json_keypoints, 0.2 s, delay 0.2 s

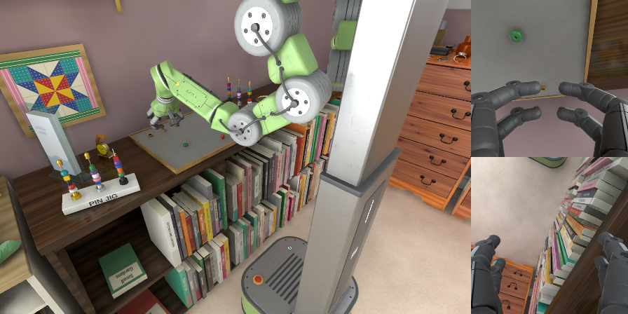R 252 -525 85, 0 -1 -100, 91 41 0, 126, tips 18 -74 147, 18 74 147, -18 74 147, -18 -74 147. L 542 245 119, 53 -13 -84, 25 97 1, 20, tips 18 18 131, 18 -18 130, -18 -18 130, -18 18 130. Base. Camera -303 665 549, 61 -57 -55, -69 -72 -3
{"right": {"points": [252.5, -524.3, 205.4, 185.9, -555.3, 85.7, 318.9, -494.8, 85.1], "thumb": [18.4, -73.8, 146.7], "index": [18.4, 73.7, 146.7], "middle": [-18.4, 73.7, 146.7], "ring": [-18.4, -73.7, 146.7]}, "left": {"points": [478.7, 260.6, 219.9, 546.8, 264.0, 119.1, 536.7, 225.4, 118.9], "thumb": [18.2, 18.0, 130.6], "index": [18.4, -17.8, 130.2], "middle": [-18.4, -17.6, 130.4], "ring": [-18.4, 17.7, 130.1]}, "base": [0.0, 0.0, 0.000]}

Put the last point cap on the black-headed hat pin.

{"right": {"points": [252.4, -524.5, 205.4, 185.8, -555.3, 85.5, 318.8, -494.9, 85.2]}, "left": {"points": [490.4, 160.9, 198.0, 555.5, 164.0, 95.3, 545.2, 125.6, 95.3], "thumb": [18.2, 17.8, 130.2], "index": [18.4, -18.2, 129.9], "middle": [-18.4, -18.6, 130.4], "ring": [-18.4, 17.4, 129.9]}}
